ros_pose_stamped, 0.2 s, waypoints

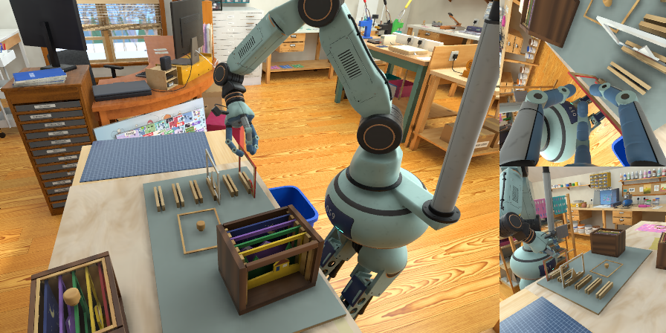R 335 -134 1057, 1 73 -68, -1 -68 -73, 25, tips 0 -21 147, 18 10 147, -17 10 147. Base. Camera 635 644 1501, -32 -80 -52, -93 36 2
pose: {position: {x: 0.3351, y: -0.1340, z: 1.0568}, orientation: {x: -0.917, y: 0.008, z: -0.002, w: 0.399}}
gripper: {position: 0.0251}
thumb: {thumb_x: 0.0000, thumb_y: -0.0210, thumb_z: 0.1469}
index: {index_x: 0.0179, index_y: 0.0102, index_z: 0.1469}
middle: {middle_x: -0.0172, middle_y: 0.0100, middle_z: 0.1467}
base: {forward: 0.0000, left: 0.0000, turn_left: 0.000}

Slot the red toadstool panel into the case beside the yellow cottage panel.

pose: {position: {x: 0.3351, y: -0.1340, z: 1.0449}, orientation: {x: -0.917, y: 0.009, z: -0.004, w: 0.400}}
gripper: {position: 0.0254}
index: {index_x: 0.0178, index_y: 0.0102, index_z: 0.1469}
middle: {middle_x: -0.0174, middle_y: 0.0102, middle_z: 0.1468}
base: {forward: 0.0000, left: 0.0001, turn_left: 0.000}
